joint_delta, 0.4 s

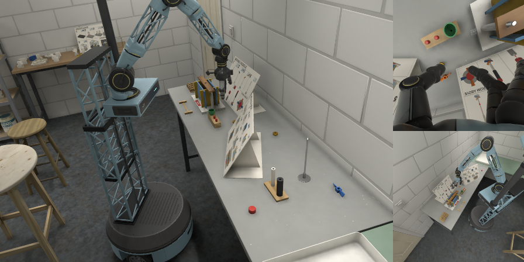R joints -20 35 17 114 -17 33 -42, 556 328 178, -1 0 -100, -1 100 0, 53, tips 0 -43 176, 30 124 157, 0 33 178, -30 125 157. Torso joints 644. Base. Camera 855 -1483 1034, -23 82 -52, 97 21 -11

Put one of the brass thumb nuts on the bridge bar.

R582544528486441484333493t500506500i500501500m500498500r500499500
